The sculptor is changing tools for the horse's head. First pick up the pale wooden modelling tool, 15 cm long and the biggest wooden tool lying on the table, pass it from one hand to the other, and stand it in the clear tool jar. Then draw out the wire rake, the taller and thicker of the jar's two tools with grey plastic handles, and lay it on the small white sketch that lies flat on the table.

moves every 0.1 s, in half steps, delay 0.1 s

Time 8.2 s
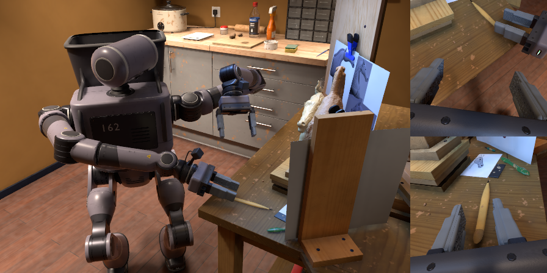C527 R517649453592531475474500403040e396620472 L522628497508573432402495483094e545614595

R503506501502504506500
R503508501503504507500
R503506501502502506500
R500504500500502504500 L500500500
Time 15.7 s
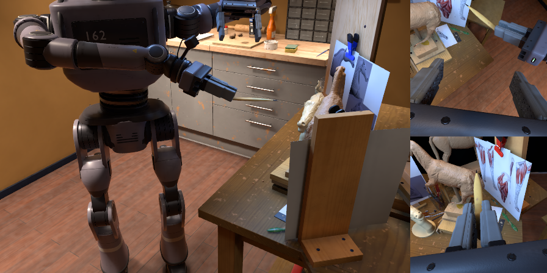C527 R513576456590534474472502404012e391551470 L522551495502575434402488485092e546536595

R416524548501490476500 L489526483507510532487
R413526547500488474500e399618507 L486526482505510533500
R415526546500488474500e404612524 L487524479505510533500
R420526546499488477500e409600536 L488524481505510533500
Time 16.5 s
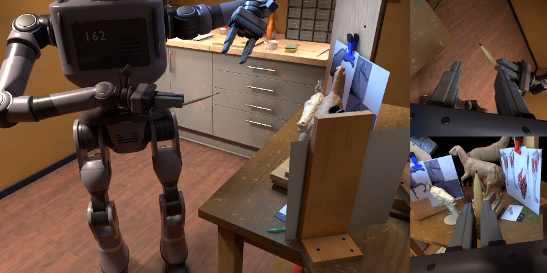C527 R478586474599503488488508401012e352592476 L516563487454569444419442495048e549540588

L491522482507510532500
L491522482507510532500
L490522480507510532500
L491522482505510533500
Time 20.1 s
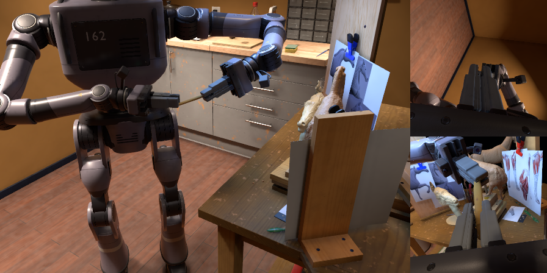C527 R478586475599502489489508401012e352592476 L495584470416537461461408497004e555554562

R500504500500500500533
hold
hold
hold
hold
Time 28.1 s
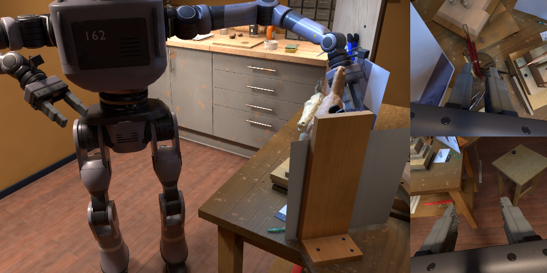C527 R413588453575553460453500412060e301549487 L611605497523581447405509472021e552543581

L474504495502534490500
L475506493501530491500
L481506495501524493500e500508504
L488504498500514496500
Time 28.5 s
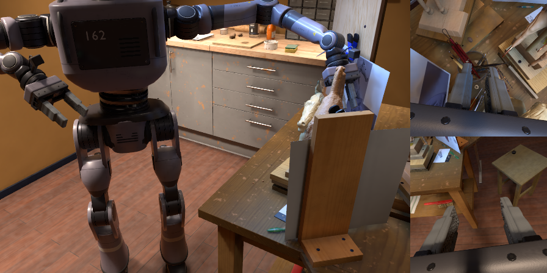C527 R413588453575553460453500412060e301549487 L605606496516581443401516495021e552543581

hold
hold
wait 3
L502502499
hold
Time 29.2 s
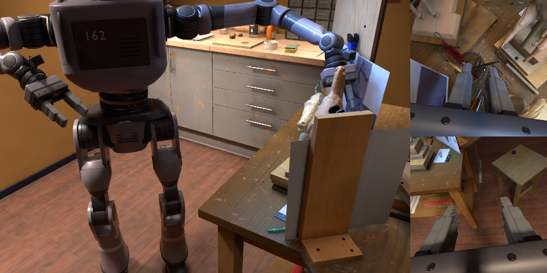C527 R413588453575553460453500412060e301549487 L604606496514581443401517499021e552544582

hold
hold
L497514493
L494528485
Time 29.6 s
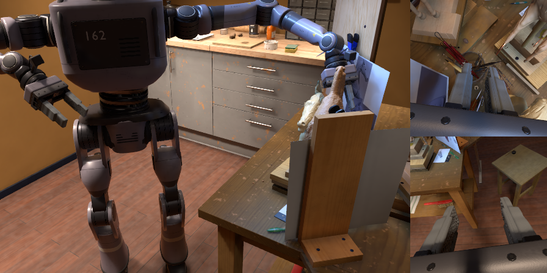C527 R413588454575553460453500412060e301549487 L604608495514581443401517499021e552544581

L493534483
L496532484
L495526487
L496520491
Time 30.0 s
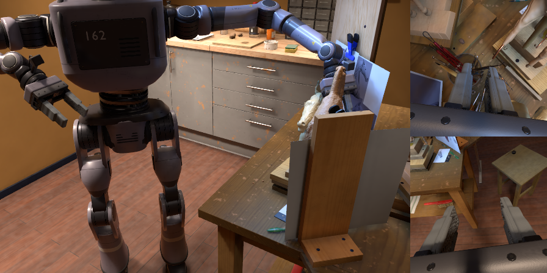C527 R413588453575553460453500412060e301549487 L603615492514581443401517499021e553546578

L498512494
L499504498501500502500
hold
L500500500500500500478
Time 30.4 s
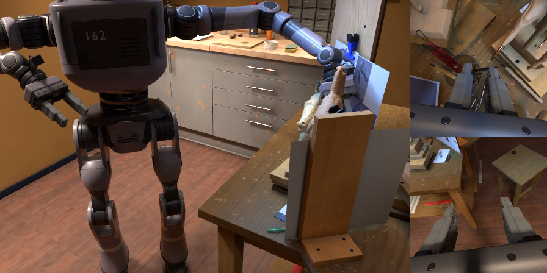C527 R413588453575553460453500412060e301549487 L603616491514581443401516499021e553547577

L500500500
hold
hold
hold
hold
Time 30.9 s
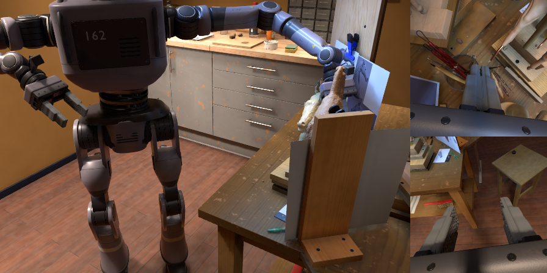C527 R413588453575553460453500412060e301549487 L603616491514581443401516499001e553547577

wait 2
L503484503501500502500
L505466507500498504500
L506452508498498505500
L506446508498500505500
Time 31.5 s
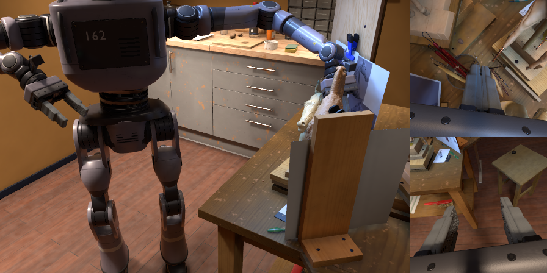C527 R413588453575553460453500412060e301549487 L604611492513581443401514498001e553545578

L504444509498498505500
L501442508
L499438507501498502500
L495436509501496502500
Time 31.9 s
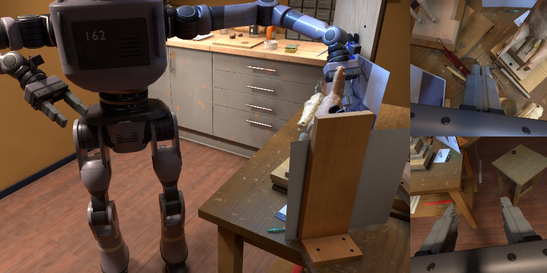C527 R413588453575553460453500412060e301549487 L604599494511581442401512497001e552543581

L483426516499492503500
L471418525497486503500
L457414533498482505500e476476553
L447420533498480505500e473478555
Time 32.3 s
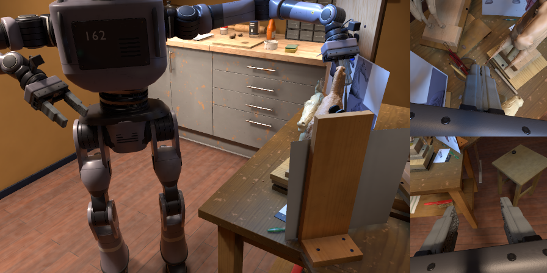C527 R413588453575553460453500412060e301549487 L600582498514580442401509488001e548538590

L435428527494478507500
L421442518492480508500
L408462503492484506500
L402482488488486503500
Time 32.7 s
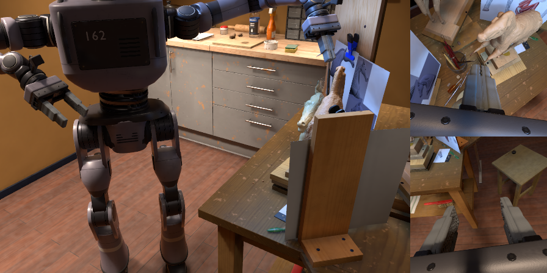C527 R413588454575553460453500412060e301549487 L584567503520578441404505473001e541532601

L404502472486486502500
L407520463485486500500e490488508
L417534452486488497500e508496488
L423544445485488495500e526508468
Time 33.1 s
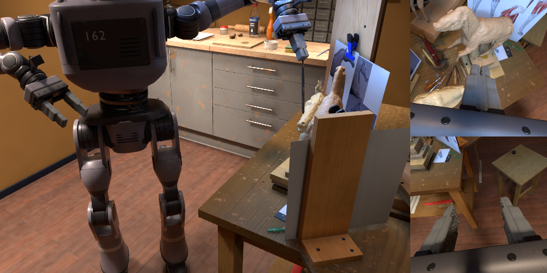C527 R413588453575553460453500412060e301549487 L564568496528571436407502462001e539529603

L427548444485486495500e540524449
L431546444485486495500e548540433
L435546442486486493500
L440548438485484491500
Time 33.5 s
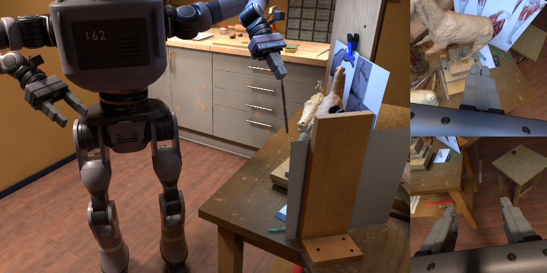C527 R413588454575553460453500412060e301549487 L548578484537563432411501454001e549537588

L457550431484480492500
L474552426486476493500
L490540444491480495500
L501526465495486498500
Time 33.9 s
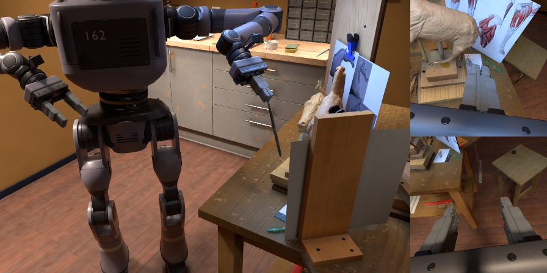C527 R413588453575553460453500412060e301549487 L539590469550554432419501441001e555555563

L509516479497490497500
L507516480497492499500e495516467
L505518476497492499500e498498464
L505518476497492499500e498480458
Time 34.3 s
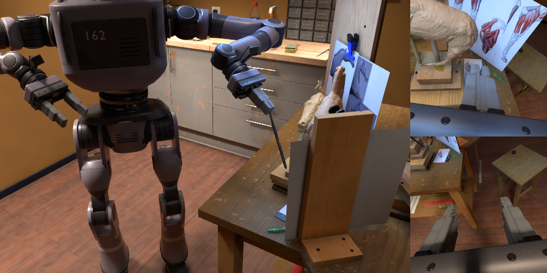C527 R413588453575553460453500412060e301549487 L540594464556551435424500435001e554558555

L508518477499490498500e497466451
L516530465497482497500e489466427
L524542447496476495500e481474406
L526544442496474495500e472492406
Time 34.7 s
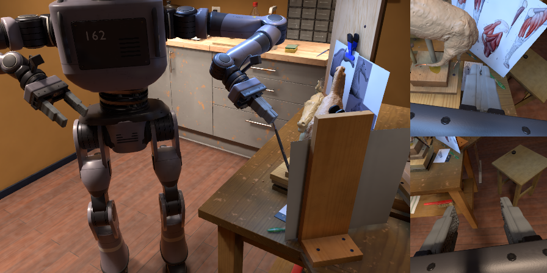C527 R413588454575553460453500412060e301549487 L542598458563549439430501429001e553553546

L524542447496476495500
L515532463497482497500
L507516484
hold
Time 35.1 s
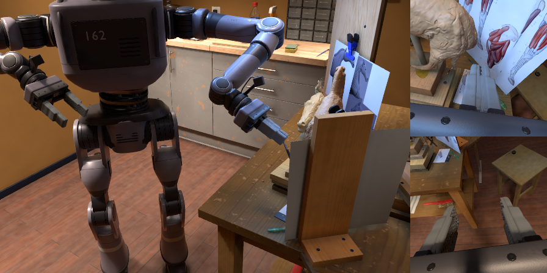C527 R413588453575553460453500412060e301549487 L547607447574544450444500417001e547554528

hold
L500502500
L508510492499498498508
L521520483498492496500
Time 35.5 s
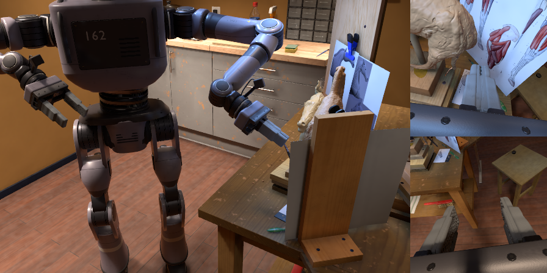C527 R413588453575553460453500412060e301549487 L548607446574544450444500417001e547554527

L532532474498488494500e480514467
L539538469496488495500e475516461
L540538471496488495500e477514464
L531532476498490494500
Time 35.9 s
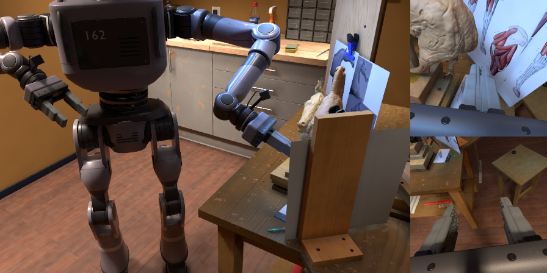C527 R413588453575553460453500412060e301549487 L555614441580540455451500413001e542558520

L523532482498494496508
L517534489
L504536498501500502500e489510489
L480536510502500506500
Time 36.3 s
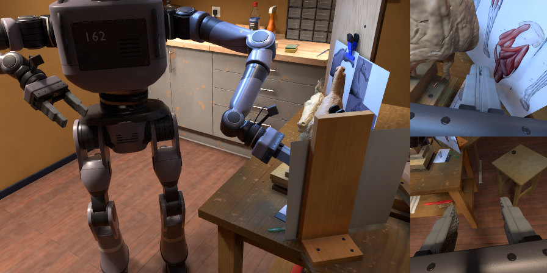C527 R413588453575553460453500412060e301549487 L560621437583537458455500411001e539561516

L466538516503500507500
L466542516503500507500
L469544515505500507500
L474544515505500507500
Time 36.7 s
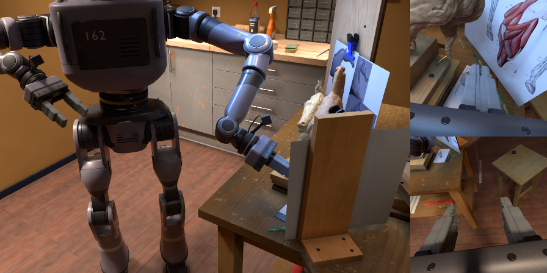C527 R413588453575553460453500412060e301549487 L553630441581542459454500411001e537565515

L476548514503500507500
L479550511503500507500
L480552508503500507500
L483552507506500508500
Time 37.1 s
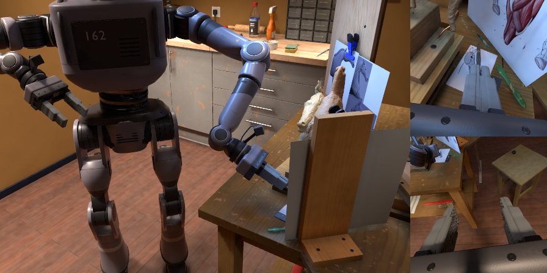C527 R413588453575553460453500412060e301549487 L548640443579547460455500411001e534570514

L488552507506500508500
L492554506503500507500
L493544503502500506500e484516492
L496520502
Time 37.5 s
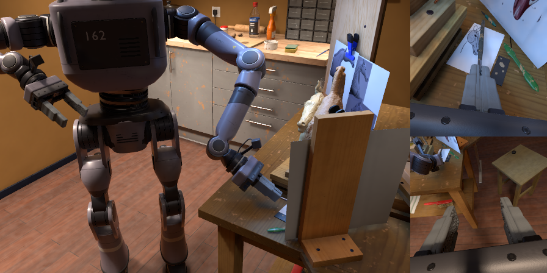C527 R413588453575553460453500412060e301549487 L545652445576552462455500411001e531575513

hold
hold
hold
L502500499500500500516
hold
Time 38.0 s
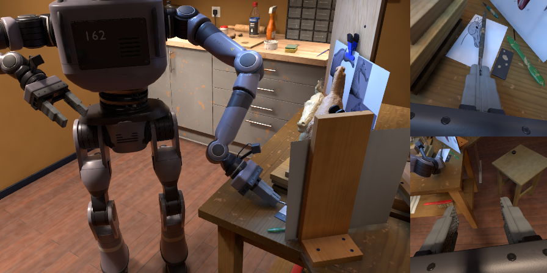C527 R413588453575553460453500412060e301549487 L545653445576553462455501411001e531575512

hold
hold
hold
hold
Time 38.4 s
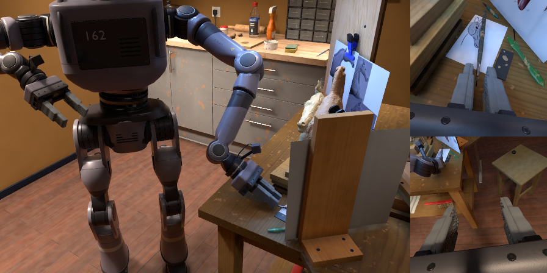C527 R413588453575553460453500412060e301549487 L545653445576553462455501411017e531575513

hold
hold
hold
hold
